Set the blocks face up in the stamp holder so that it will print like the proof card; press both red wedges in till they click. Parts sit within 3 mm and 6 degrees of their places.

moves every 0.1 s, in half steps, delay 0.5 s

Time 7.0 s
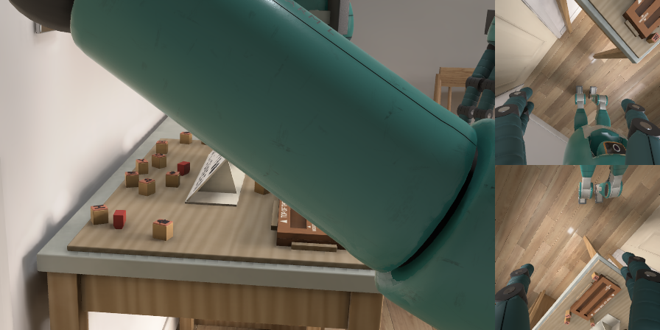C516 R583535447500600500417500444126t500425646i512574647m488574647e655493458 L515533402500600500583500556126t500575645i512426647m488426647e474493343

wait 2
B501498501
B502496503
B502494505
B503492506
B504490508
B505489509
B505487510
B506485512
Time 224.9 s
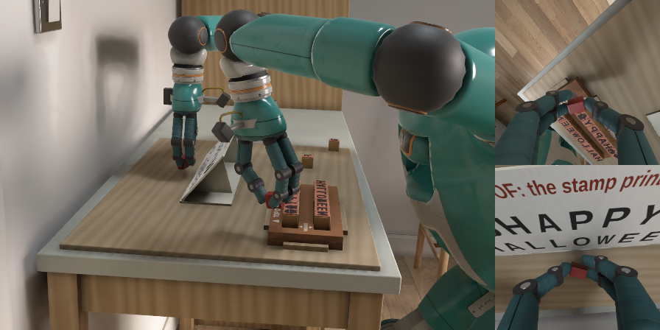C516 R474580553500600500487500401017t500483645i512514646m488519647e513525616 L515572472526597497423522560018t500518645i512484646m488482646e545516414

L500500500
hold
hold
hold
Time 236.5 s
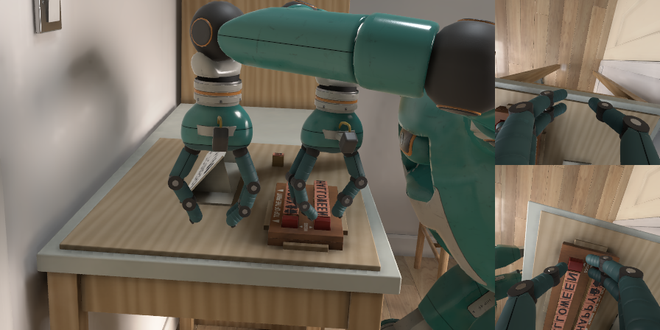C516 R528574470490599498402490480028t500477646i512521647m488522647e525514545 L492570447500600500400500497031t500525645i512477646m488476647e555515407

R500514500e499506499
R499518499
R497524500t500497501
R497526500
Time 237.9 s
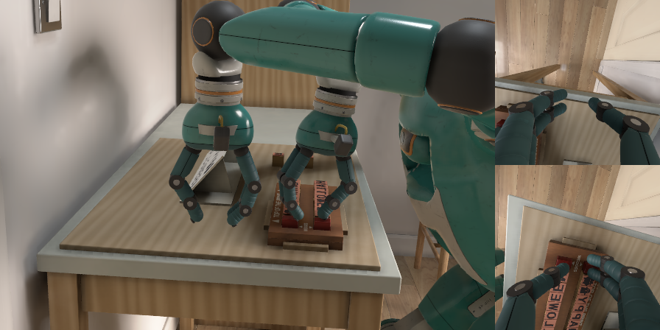C516 R525576471484599496403484480026t500479643i512522647m488522647e524514546 L492570447500600500400500497031t500525645i512477646m488476647e555515407

R543450533507458496500t500502498i500504500m500504500 L500446500m500482500
R566442549510438493500t500493498i500512500m500512500e494466533 L501452501t500510500
R583440560511422491500t500483499i500520500m500520500e494466536 L500462500i500496500
R592444566512414490500t500477499i500525500m500525500e492476534 L500476500
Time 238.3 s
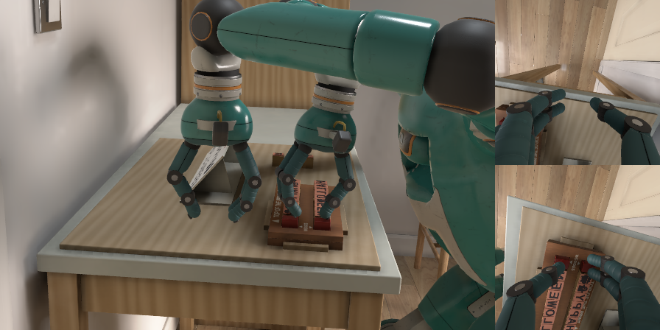C516 R525574470484599497404483479036t500470648i512523647m488523647e524512546 L492566447500600500400500496047t500533645i512469646m488469647e555514408

R594452567511410488500t500482500i500519500m500519500e492488526 L500488500
R586464563508416488500e491498521 L500496500
R573476553507428490500t500496500e493502513
R553486537505450491500
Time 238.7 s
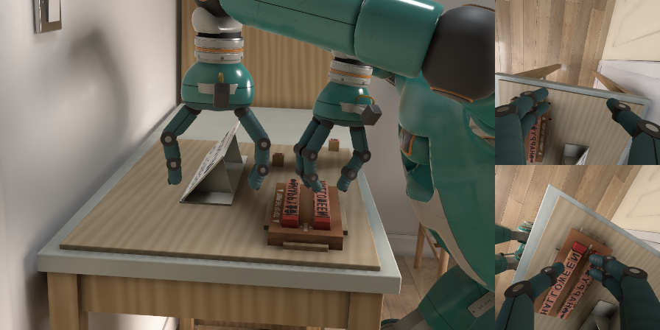C516 R536563479488599497417489445046t500467646i512530647m488530647e523506553 L492555447500600500400500497089t500554646i512448646m488448647e554511409

R529494519503472494500
R512498508
R503500503i500501500
hold
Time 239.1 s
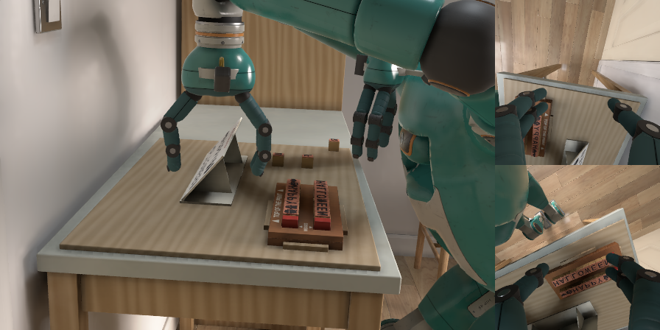C516 R555554492497600498465497406088t500447646i512551647m488552647e521504558 L492553447500600500400500497090t500554646i512447647m488448647e554511409

hold
hold
hold
hold
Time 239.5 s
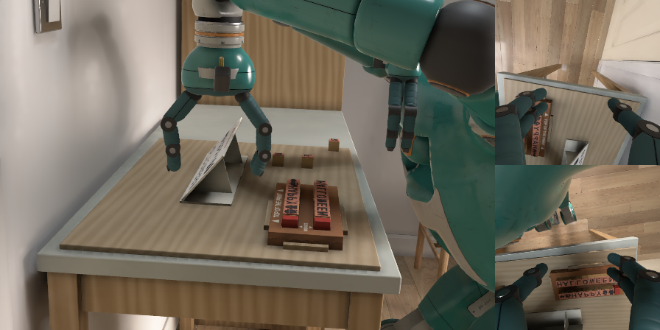C516 R561552496500600499483499401089t500446646i512552647m488552647e521504558 L492553447500600500400500497090t500554646i512447647m488448647e554511409

hold
hold
hold
hold
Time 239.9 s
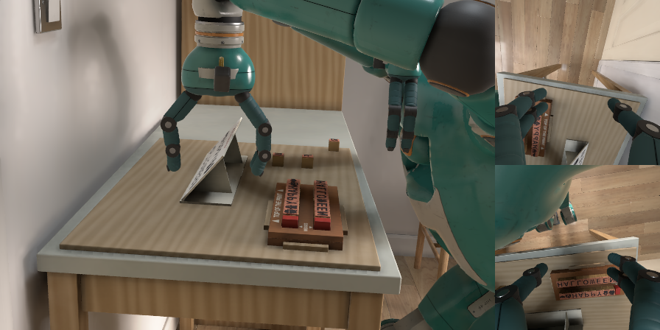C516 R561552496500600500483500402089t500446646i512553647m488552647e521504558 L492553447500600500400500497090t500554646i512447647m488448647e554511409

hold
hold
hold
hold
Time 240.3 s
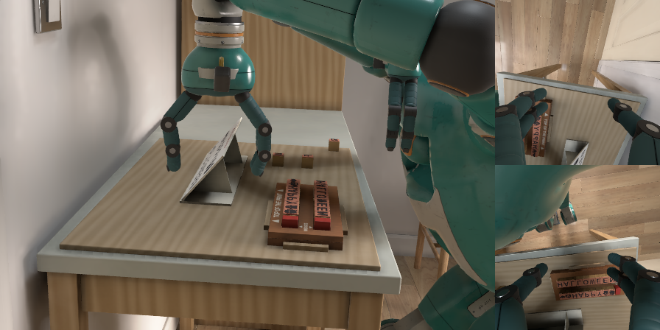C516 R561552496500600500483500402089t500446646i512553647m488552647e521504558 L492553447500600500400500497090t500554646i512447647m488448647e554511409

done
